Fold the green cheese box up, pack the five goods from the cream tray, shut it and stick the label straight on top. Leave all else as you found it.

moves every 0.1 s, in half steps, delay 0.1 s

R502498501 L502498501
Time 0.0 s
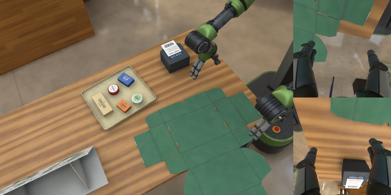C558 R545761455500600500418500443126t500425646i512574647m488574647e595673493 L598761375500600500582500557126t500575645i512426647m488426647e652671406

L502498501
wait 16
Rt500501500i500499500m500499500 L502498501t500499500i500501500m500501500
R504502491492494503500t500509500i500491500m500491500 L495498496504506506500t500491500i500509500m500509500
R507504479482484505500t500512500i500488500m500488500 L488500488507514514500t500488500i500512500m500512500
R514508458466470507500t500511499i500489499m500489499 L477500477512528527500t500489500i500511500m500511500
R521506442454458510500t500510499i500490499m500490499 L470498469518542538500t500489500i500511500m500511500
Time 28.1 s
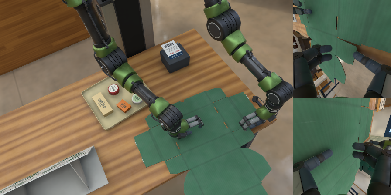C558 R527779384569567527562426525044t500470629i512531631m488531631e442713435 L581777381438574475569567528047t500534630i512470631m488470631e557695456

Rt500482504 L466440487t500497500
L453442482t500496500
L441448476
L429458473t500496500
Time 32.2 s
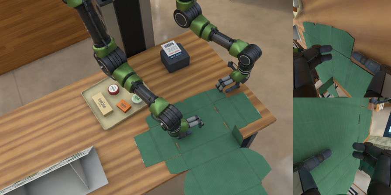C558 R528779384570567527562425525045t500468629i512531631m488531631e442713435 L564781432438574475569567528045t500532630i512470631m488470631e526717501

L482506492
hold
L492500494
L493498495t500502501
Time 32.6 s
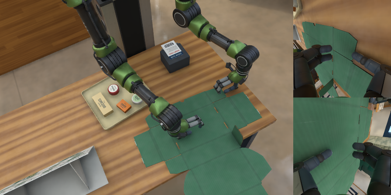C558 R528779384570567527562425525045t500468629i512531631m488531631e442713435 L562781431438575475569567528044t500531629i512470631m488470631e525717502

L495492496
L495482496
L495468496
L490456493
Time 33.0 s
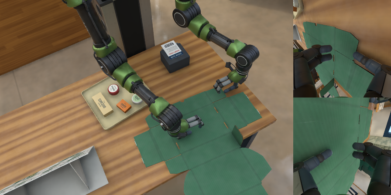C558 R528779384570567527562425525045t500468629i512531631m488531631e442713435 L561779431438574475569567528047t500534630i512470631m488470631e525717502

L482446492t500498500
L473442488t500497500
L462440483
L447444477t500496499
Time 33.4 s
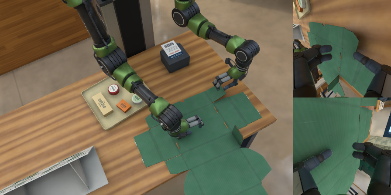C558 R528779384570567527562425525045t500468629i512531631m488531631e442713435 L559771430438575475569567528047t500534630i512470631m488470631e524718503

L436452472t500496499
L424464469
L419478467
L417494466
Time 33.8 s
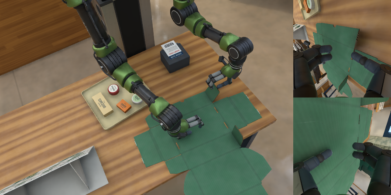C558 R528779384570567527562425525045t500468629i512531631m488531631e442713435 L549762426439575475569566528042t500529628i512470631m488470631e522718504

L417510466t500502502
L420528467t500503502
L427542468t500505503
L438556473
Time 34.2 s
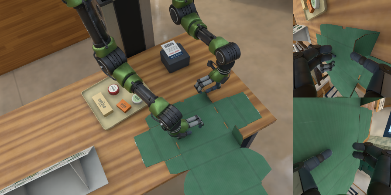C558 R528779384570567527562425525045t500468629i512531631m488531631e442713435 L536764421438575475569567528041t500527629i512470631m488470631e521718506

L449564478t500505501
L462570483
L474570489
L486552492
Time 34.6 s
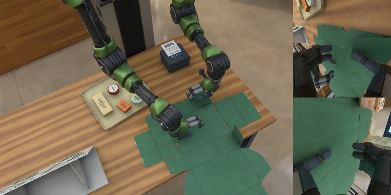C558 R528779384570567527562425525045t500468629i512531631m488531631e442713435 L528774417438574475569567528046t500533630i512470631m488470631e521718507

hold
Lt500501501
Lt500503502
Lt500504502
hold
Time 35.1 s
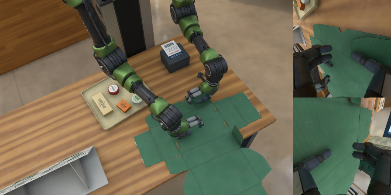C558 R528779384570567527562425525045t500468630i512531631m488531631e442713435 L527779417439575475569566528042t500529628i512470631m488470631e521718507

L498496499t500505503
L506476501t500506503
L524444506499498502500t500506503
L548410510500494500500
L565394502503480497500
